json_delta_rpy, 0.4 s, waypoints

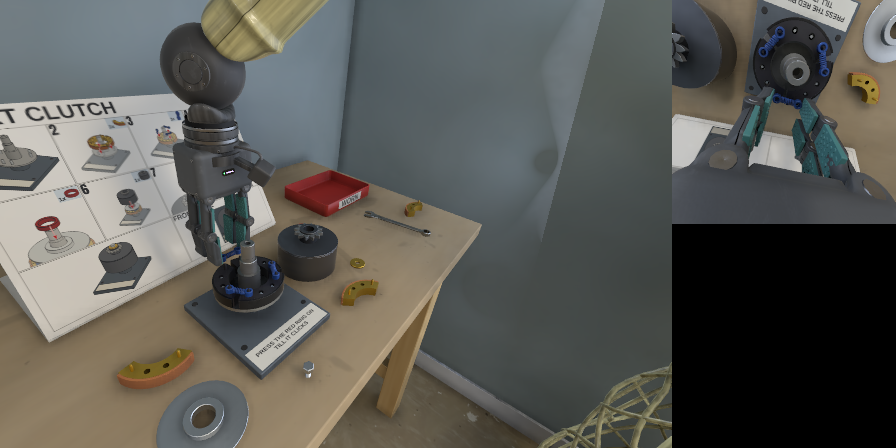R 873 -331 105, 0 0 -100, 74 67 0, 36. Camera 804 76 375, -20 -84 -50, -98 18 10

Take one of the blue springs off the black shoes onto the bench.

{"arm": {"position": {"x": 58.4, "y": 45.1, "z": -10.7}, "rotation": {"roll": -0.1, "pitch": 0.0, "yaw": 0.0}, "grip": 0.30}}
